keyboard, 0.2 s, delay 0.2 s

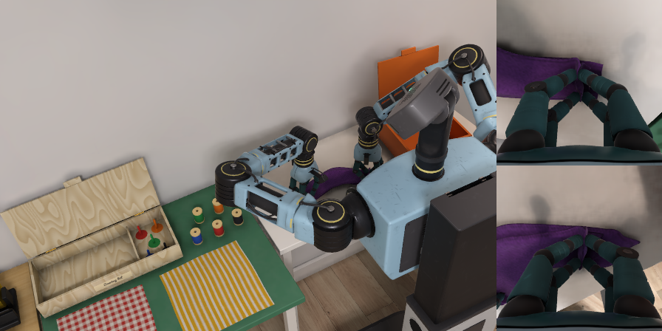R 237 1221 1186, 0 100 0, 97 0 -25, 0, tips 19 -2 131, 19 14 131, -19 11 132, -19 -5 131. L 37 1221 1131, 0 100 0, -75 0 -66, 0, tips 18 5 132, 19 -10 132, -19 -5 132, -19 10 132. Base. Camera 2042, -8 69 72, 99 12 0

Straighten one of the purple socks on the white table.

R> r9 thumb 0 -22 15 index 0 20 21 middle 0 21 22 ring 0 -22 24 L> r8 thumb 0 22 16 index 0 -22 24 middle 0 -22 26 ring 0 21 24
